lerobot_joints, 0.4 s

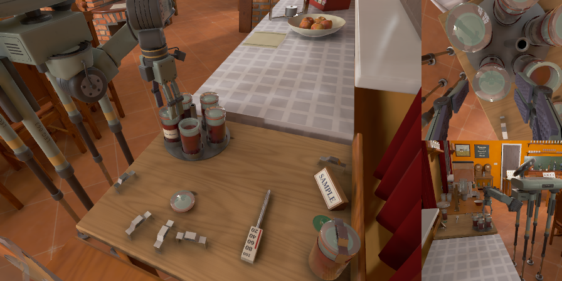R joints -77 109 59 133 -124 -98 49, 517 17 135, 0 0 -100, 93 -37 0, 69. Torso joints 541. Base. Camera 888 -457 504, -34 67 -66, 91 40 -7
{"j1.pos": -77.0, "j2.pos": 108.6, "j3.pos": 59.5, "j4.pos": 132.7, "j5.pos": -124.4, "j6.pos": -97.8, "j7.pos": 48.6, "grip.pos": 57, "t1.pos": 541.1, "forward.pos": 0.0, "left.pos": 0.0, "turn_left.pos": 0.0}

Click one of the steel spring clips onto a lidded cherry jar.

{"j1.pos": -66.9, "j2.pos": 114.3, "j3.pos": 56.9, "j4.pos": 124.8, "j5.pos": -129.0, "j6.pos": -99.8, "j7.pos": 41.8, "grip.pos": 30, "t1.pos": 541.7, "forward.pos": -0.2, "left.pos": 0.1, "turn_left.pos": 0.0}
